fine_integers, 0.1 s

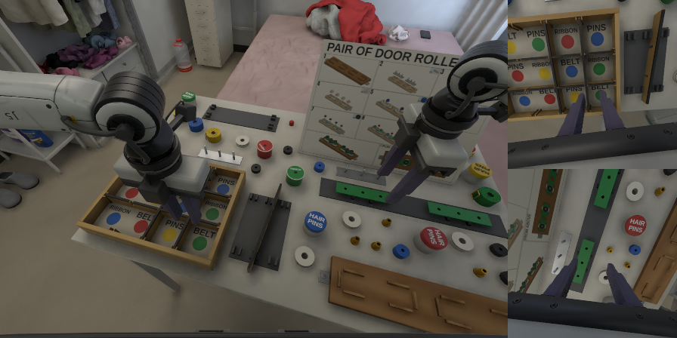R 424 -297 95, 0 0 -100, -99 11 0, 62. L 351 135 92, 0 0 -100, -21 -98 0, 30. Base. Head 0 52. Camera 145 0 506, 62 0 -79, 0 -100 0
42445,-29669,9527,21008,-23346,-33,6178,35087,13515,9242,-31208,3255,70,3031,0,0,0,9,9067

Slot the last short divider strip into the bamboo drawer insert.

42820,-34664,9489,19017,-24935,71,6178,35269,10631,9242,-31204,3672,64,3031,0,-1,0,14,9063
